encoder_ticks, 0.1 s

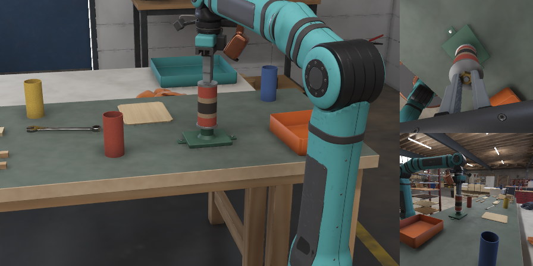R joints -24 -9 96 0 93 128, 522 203 1082, 0 0 -100, 97 -24 0, 16. Camera -1025 277 1537, 93 -3 -37, -3 -100 1
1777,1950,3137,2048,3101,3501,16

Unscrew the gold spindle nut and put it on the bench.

1777,1949,3138,2050,3102,3167,0
